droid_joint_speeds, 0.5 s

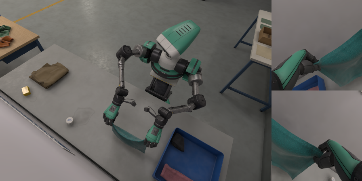R joints 127 18 -124 63 87 -45 53, 738 -104 284, 25 0 -97, 97 1 25, 0, tips 16 44 122, 21 58 125, 4 56 124, -13 54 122, -27 56 110. L joints 93 26 -61 67 44 -70 37, 736 154 293, 27 0 -96, -96 -1 -27, 0, tips 17 -42 126, 23 -56 127, 4 -47 126, -13 -46 121, -28 -49 110. Torso joints 240. Base. Camera 978 168 1161, -51 -25 -82, -50 86 5

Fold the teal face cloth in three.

[0.04, 0.21, 0.00, 0.49, -0.37, -0.04, 0.41, 1.00, 0.000, 0.000, 0.000, 0.000, 0.000, 0.000, 0.000, 0.000, 0.000, 0.000, 0.000, 0.000, 0.000, 0.000, 0.000, -0.18, 0.23, 0.00, 0.47, -0.07, -0.08, 0.22, 1.00, 0.000, 0.000, 0.000, 0.000, 0.000, 0.000, 0.000, 0.000, 0.000, 0.000, 0.000, 0.000, 0.000, 0.000, 0.000, 0.001, 0.000, 0.000, 0.000]
